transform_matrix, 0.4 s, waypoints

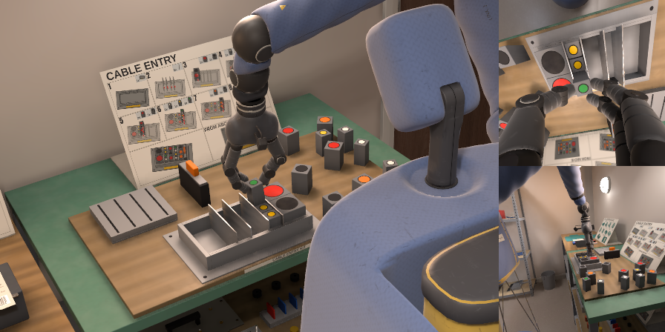R 684 -6 1013, 9 -1 -100, 23 97 1, 22, tips 0 -23 177, 15 24 178, -15 20 178. Camera -682 598 1972, 78 -34 -53, -44 -90 -7
matrix: -0.969 0.232 0.090 0.684 0.232 0.973 -0.009 -0.006 -0.090 0.012 -0.996 1.013; gripper: 0.022; thumb: 0.000 -0.023 0.177; index: 0.015 0.024 0.178; middle: -0.015 0.020 0.178

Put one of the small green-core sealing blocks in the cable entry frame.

matrix: -0.969 0.231 0.088 0.683 0.236 0.970 0.051 -0.009 -0.073 0.070 -0.995 0.987; gripper: 0.018; thumb: 0.000 -0.020 0.176; index: 0.015 0.021 0.177
